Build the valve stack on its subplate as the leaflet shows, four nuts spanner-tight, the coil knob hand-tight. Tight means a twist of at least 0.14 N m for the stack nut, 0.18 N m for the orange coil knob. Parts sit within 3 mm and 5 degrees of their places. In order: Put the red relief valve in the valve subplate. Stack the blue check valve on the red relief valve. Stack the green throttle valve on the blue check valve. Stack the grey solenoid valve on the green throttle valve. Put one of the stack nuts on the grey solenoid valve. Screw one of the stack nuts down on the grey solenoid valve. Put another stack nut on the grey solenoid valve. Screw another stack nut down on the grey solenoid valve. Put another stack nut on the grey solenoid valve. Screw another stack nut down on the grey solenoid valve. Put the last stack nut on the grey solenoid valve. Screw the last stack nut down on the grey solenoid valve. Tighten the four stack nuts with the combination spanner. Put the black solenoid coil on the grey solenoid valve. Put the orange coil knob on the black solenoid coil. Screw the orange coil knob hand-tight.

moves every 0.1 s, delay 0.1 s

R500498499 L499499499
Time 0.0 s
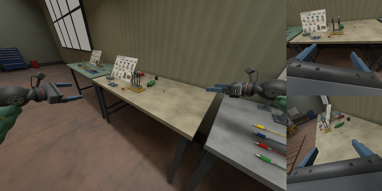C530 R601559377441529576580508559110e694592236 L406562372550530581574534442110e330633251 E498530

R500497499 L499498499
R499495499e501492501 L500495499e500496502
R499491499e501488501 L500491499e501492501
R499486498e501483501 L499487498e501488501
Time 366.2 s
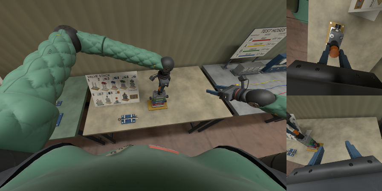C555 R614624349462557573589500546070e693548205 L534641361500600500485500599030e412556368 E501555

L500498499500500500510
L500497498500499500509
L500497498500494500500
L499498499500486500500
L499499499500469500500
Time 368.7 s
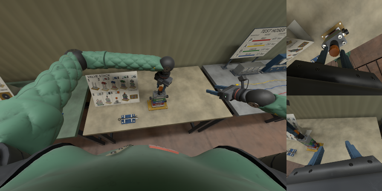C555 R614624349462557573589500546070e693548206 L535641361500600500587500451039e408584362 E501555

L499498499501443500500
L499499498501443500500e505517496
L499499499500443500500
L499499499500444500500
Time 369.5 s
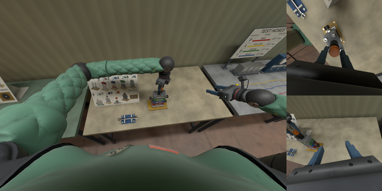C555 R614624349462557573589500546070e693548206 L535641361500600500550500587039e409599358 E501555

hold
hold
L498498499501500500461
hold
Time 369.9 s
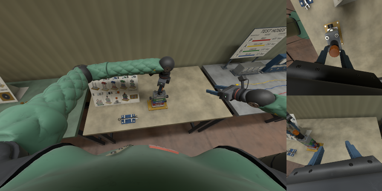C555 R614624349462557573589500546070e694548206 L535641362500600500536500593039e409601357 E501555

hold
hold
L499498498500502500500
L499498498500507500500
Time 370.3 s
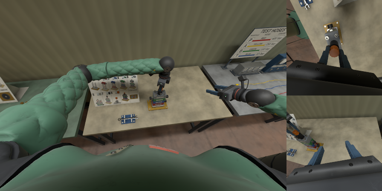C555 R613624349462557573589500546070e693548206 L534641362500600500537500593030e409600357 E501555

L499498498500517500500
L499498498500534500500
L499498498500549500500e502478509
L499498498500556500500
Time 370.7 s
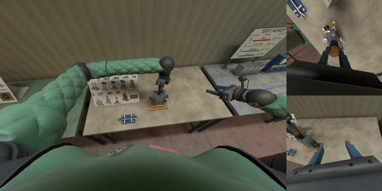C555 R614624349462557573589500546070e694548205 L535641361500600500566500575030e409598358 E501555

L499498498500558500500
L499498498500557500500
L499498498500558500500
L499498498500557500500
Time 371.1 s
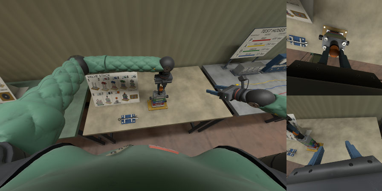C555 R614624349462557573589500546070e694548205 L535641361500600500600500501030e408588361 E501555

L499498498500557500500
L498498498500557500500
L498498498500556500500
L498498498500556500500e505483505
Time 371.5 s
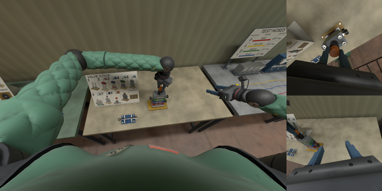C555 R614624348462557573589500546070e693548205 L535641361500600500568500426030e408581363 E501555

L498498498500556500500
L499498498500556500500
L498498498500557500500
L498498498500556500500
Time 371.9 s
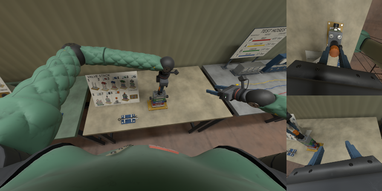C555 R613624348462557573589500546070e693548205 L535641361500600500492500400030e409574365 E501555

L498498498500557500500
L498498498501557500500e507484504
L499498498501557500500
L499498499500557500500
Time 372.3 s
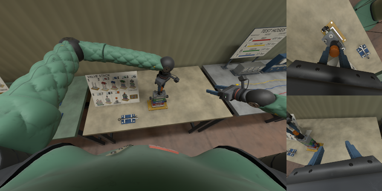C555 R613624348462557573589500546070e693548205 L534641361500600500421500439030e409567366 E501555

L499498499500557500500
L498498499500557500500
L499498499500557500500
L499498499500556500500
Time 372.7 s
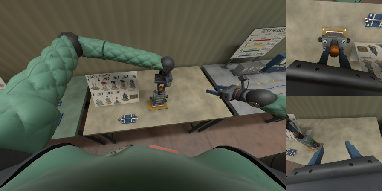C555 R614624349462557573589500546070e693548205 L535641361500600500401500517030e410562367 E501555

L499498499500557500500
L499498498500557500500e507490502
Re502502507 L499498498500556500500
L499498498500554500500
